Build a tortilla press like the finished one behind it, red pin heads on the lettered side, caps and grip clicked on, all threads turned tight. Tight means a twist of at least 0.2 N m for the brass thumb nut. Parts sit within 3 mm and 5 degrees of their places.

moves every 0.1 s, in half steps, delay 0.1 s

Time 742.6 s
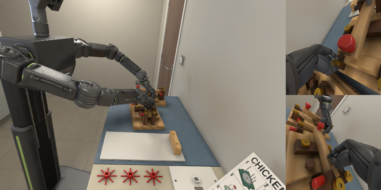C524 R520626478516596524556471578000t514539598i523542606m504531600r492535551l482534546e450573399 L526635530500600500411500545013t512474604i524449605m503449604r492467550l483467545e444556561

Lt507461476i492523488m501519489
Lt502483495i497509497m501508497l500501500
L506500499500502500500t500501500i501500500m501500500r500500501l500501501
Lt500501500i500499500m500499500
L503502500500500500500t500501500i500498500m500498500
Ri500501500 Lt500500499i500497500m500498500
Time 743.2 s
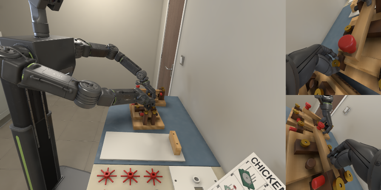C524 R520626478516596524556471578000t514539598i523542606m504531600r492535551l482534546e450573399 L526635530500600500411500545018t512478604i524448606m503447604r492467549l482467545e444556561

Lt500503499i500494499m500495500r500500501l500500501
Lt500507500i498490500m501490501r500500503l500500502
Li498493500l500500503
Lt500503500i497496500m502496500r499500503l500500503
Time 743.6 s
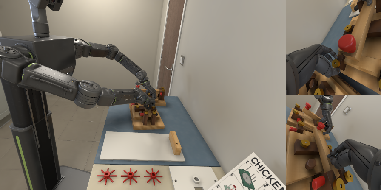C524 R520626478516596524556471578000t514539598i522542605m504531600r492535551l482534546e450573400 L526635530501600500411500545030t512483604i523440605m504440605r492467551l482467546e444556561

Lm501500500r499499503
Ri501502501 Lt501500500i498498500m501499500
Lr500500502l500500501
L502500501
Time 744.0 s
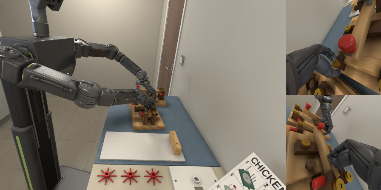C524 R520626478516596524556471578000t514539598i522542606m504531600r492535551l482534546e450573400 L526635530500600500411500545035t513485604i520437605m505437605r491466554l482467549e444556561

hold
Ri501501500 Ll501500501
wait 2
Lt500495500i500505500m500505500
hold
Li500505500m500505500
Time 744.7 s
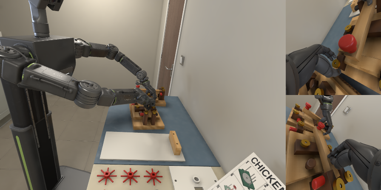C524 R520626478516596524556471578000t514539599i522542605m504531600r492535551l482534546e450573399 L526635530500600500411500545034t513484604i520437605m505437605r492466556l482467550e444556561

Lt500497500i500505500m500505500
Rt494495501 Lt500497500i500505500m500505500
Li500505500m500505500
Lt500497500i500501500m500505500
